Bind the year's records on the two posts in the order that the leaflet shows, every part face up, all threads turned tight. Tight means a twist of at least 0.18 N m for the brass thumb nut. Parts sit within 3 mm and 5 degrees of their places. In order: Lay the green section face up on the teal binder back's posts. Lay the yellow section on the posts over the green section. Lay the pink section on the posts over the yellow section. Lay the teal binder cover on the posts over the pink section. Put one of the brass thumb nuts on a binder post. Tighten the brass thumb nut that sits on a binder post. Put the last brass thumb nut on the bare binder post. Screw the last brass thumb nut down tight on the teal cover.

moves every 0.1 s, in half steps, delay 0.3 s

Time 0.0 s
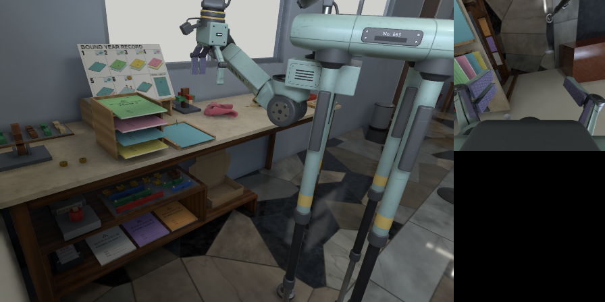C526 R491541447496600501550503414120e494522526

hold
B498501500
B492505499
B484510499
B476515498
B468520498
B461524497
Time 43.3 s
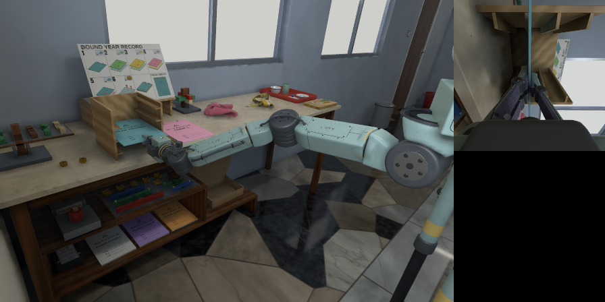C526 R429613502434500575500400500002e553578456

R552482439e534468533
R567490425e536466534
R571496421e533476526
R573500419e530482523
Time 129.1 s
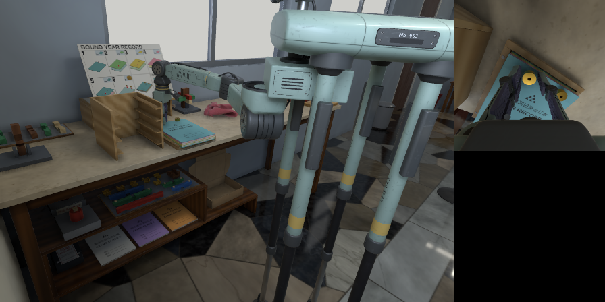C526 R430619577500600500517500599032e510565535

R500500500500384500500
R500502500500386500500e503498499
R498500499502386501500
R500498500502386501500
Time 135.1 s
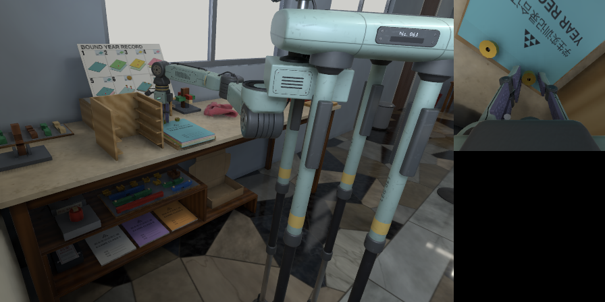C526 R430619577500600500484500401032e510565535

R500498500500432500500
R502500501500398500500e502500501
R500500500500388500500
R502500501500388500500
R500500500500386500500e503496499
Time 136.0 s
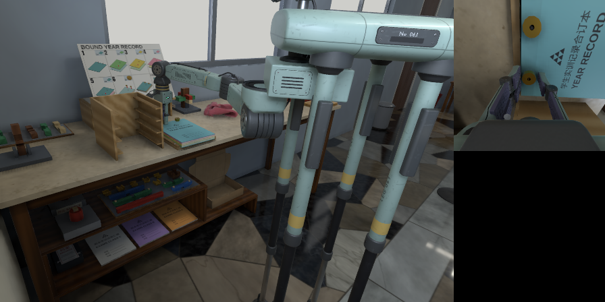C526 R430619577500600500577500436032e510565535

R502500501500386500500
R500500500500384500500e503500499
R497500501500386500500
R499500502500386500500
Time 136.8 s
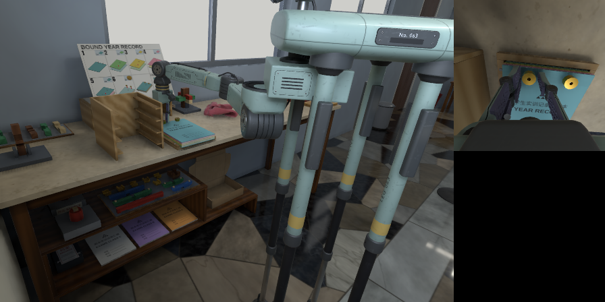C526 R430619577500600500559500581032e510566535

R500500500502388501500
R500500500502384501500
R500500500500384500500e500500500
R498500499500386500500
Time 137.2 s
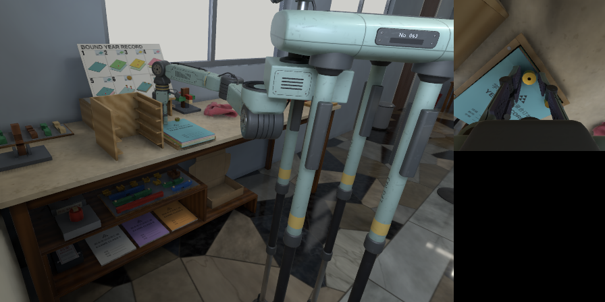C526 R430619577500600500481500598032e510565535

R498500499500386500500e498498499
R500500500500386500500
R500500500500384500500e496496500
R500500500500388500500
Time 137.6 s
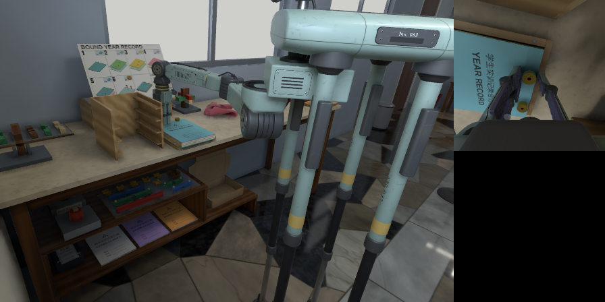C526 R430619577500600500415500553032e510565535

R500500500500410500500
R500498500500454500500
hold
hold
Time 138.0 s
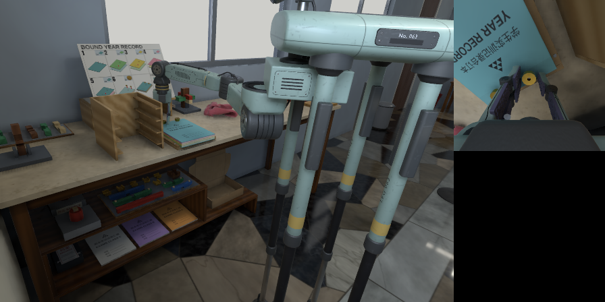C526 R430619577500600500404500474032e510565534

R500500500500500500480
hold
hold
hold
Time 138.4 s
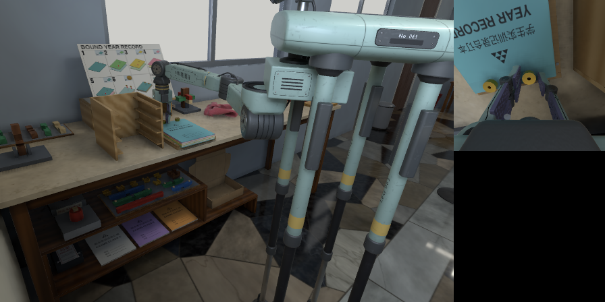C526 R430619577500600500411500455032e510566534

hold
hold
hold
hold
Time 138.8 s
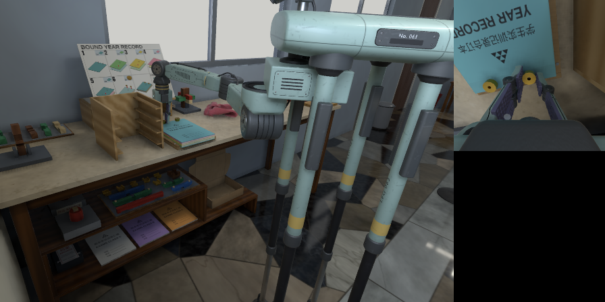C526 R430619577500600500411500455024e510566534

R500500500500526500500
R500500500500568500500e502496501
R500502500500600500500
R500502500500610500500e502496501
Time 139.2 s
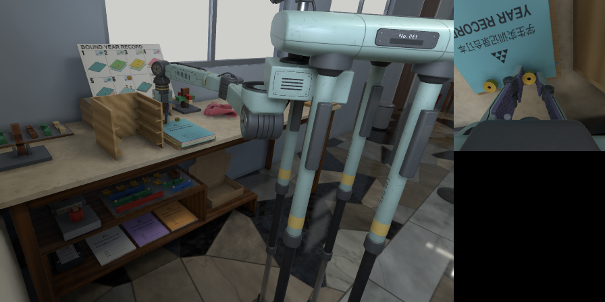C526 R430619577500600500411500455023e510566534

R500502500500614500500
R500502500500612500500
R500502500500614500500e497500501
R500502500500614500500
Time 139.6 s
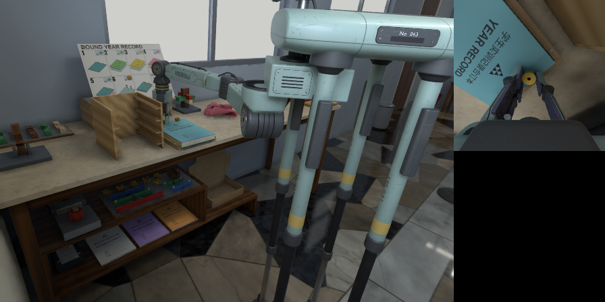C526 R430619577500600500401500515023e510565535

R502502501500614500500e502498501
R500502500500612500500
R500502500500612500500e500496500
R500502500500616500500
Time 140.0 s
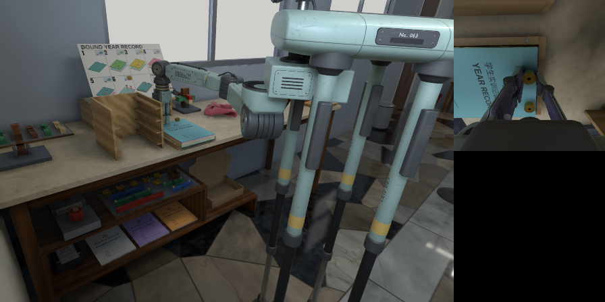C526 R430619577500600500443500582023e510565535

R500502500500614500500
R500502500500614500500e500502500
R500502500500614500500
R500502500500614500500e500498500
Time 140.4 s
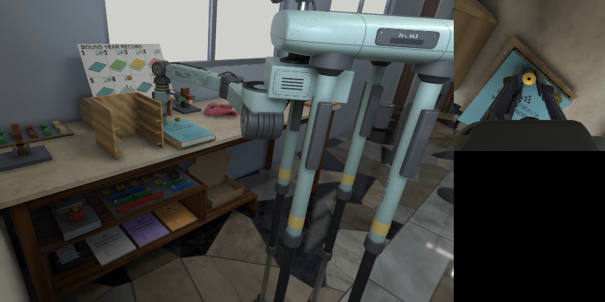C526 R430619577500600500521500598023e510565535

R500502500500614500500
R500502500500614500500e500498500
R500502500500604500500
R500502500500586500500
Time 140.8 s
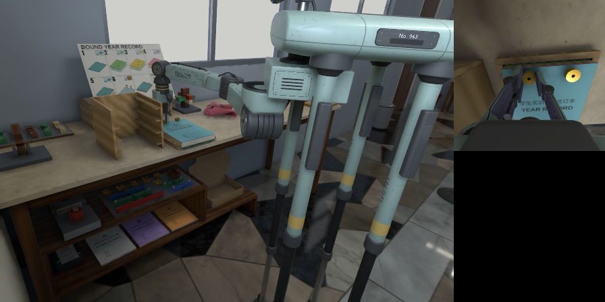C526 R430619577500600500585500552023e510565535

R500502500500566500500e500496500
R500502500499554502500
R500502500500540500500
hold
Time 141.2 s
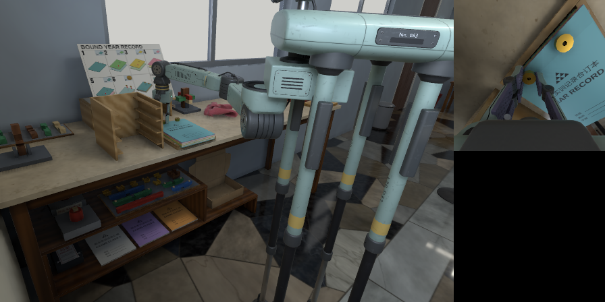C526 R430619577500600500598500481023e510565535

hold
R502502501500502500500
hold
hold
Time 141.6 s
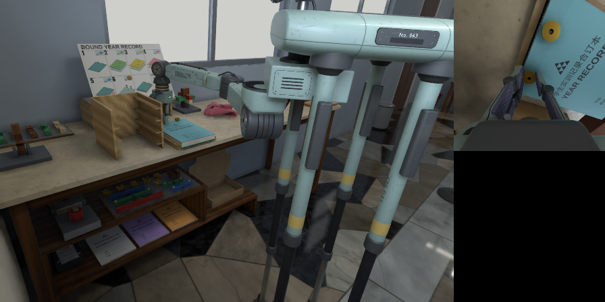C526 R430619577500600500589500455023e510565535

R502502501500548500500
R502502501500586500500
R502502501500570500500e499498502
hold
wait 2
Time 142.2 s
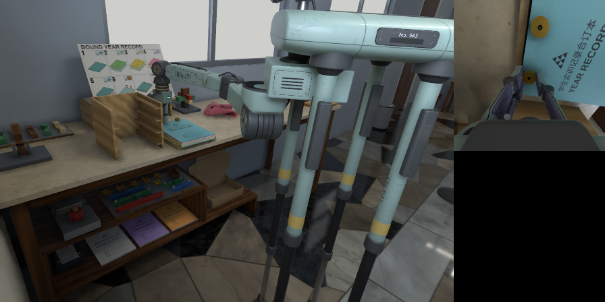C526 R430619577500600500573501431023e510565535

R502502501500504500512
hold
hold
hold
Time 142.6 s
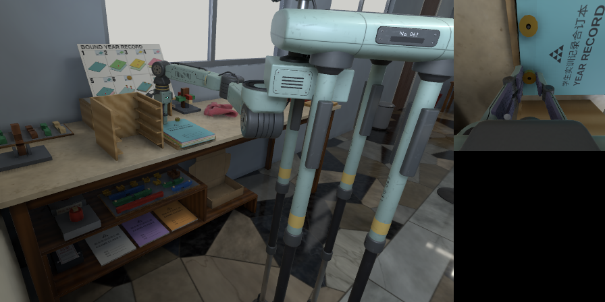C526 R430619577500600500564501423024e510565535

R498494499500498500505
R498474499500492500500
R501452498500484500509
R506434491508482507500
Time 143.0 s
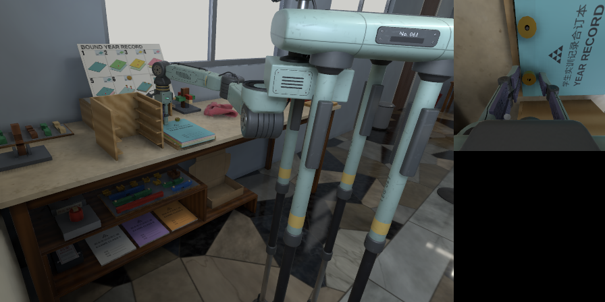C526 R431619577500600500563501422036e511565535

R512426487516486513509e562464507
R517432483524496520500e584466510
R518446477527504524507
R519456475526508526500
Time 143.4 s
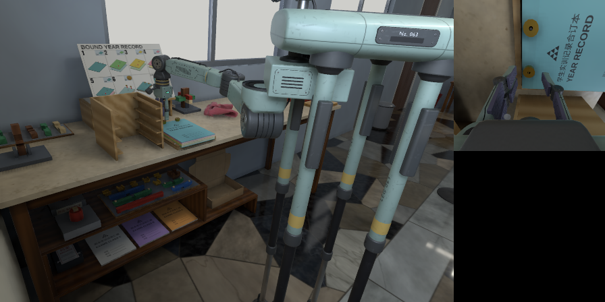C526 R431611576498600502570503429048e512561535

R519454475528508526507
R518454477528506526500
R518454477527506524507e573486490
R518456477525508523500
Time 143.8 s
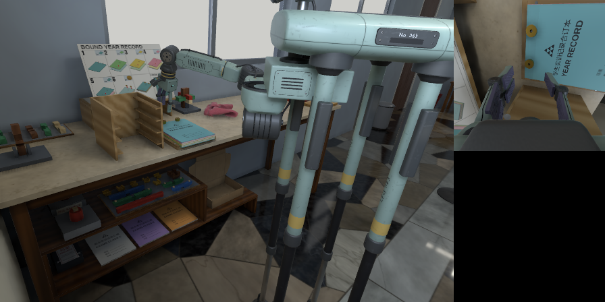C526 R434598572482596521567528431058e531556536

R517458479525508523503
R513468484519504518500
R507478488513502512500
R503490493
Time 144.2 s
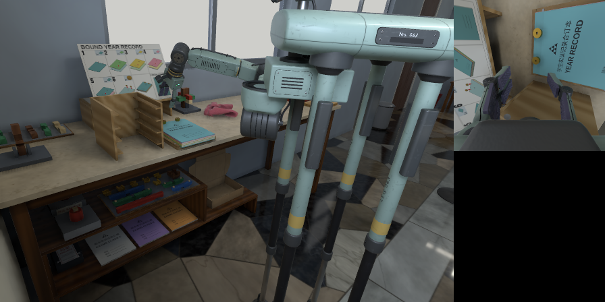C526 R438588567467585541556553436069e547554534

R501498498502500501500
hold
hold
hold
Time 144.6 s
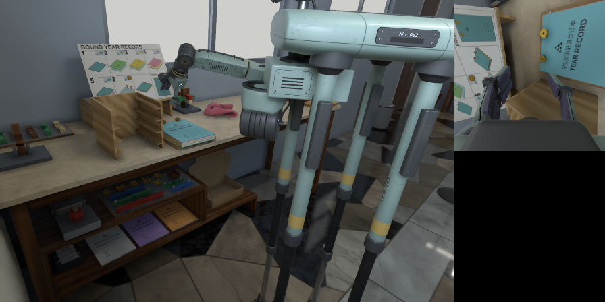C526 R440583564461577551549564441070e553554533

hold
hold
hold
hold
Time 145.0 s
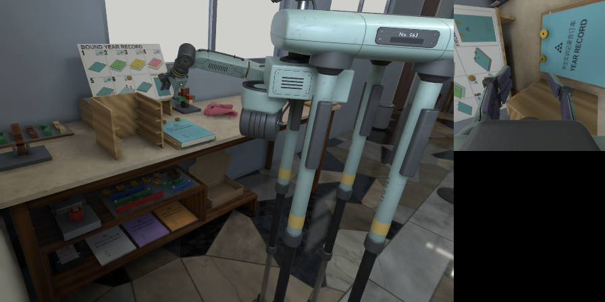C526 R440583564461577551549564441070e553554533

hold
hold
hold
hold
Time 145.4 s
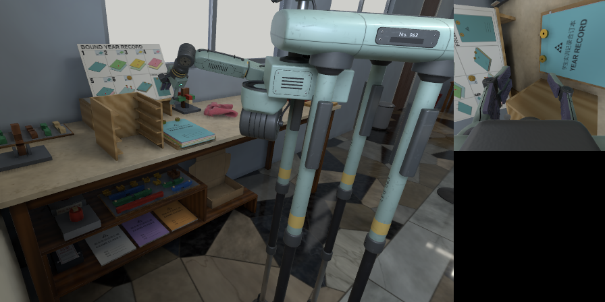C526 R440583564461577551549564441070e553554533

done
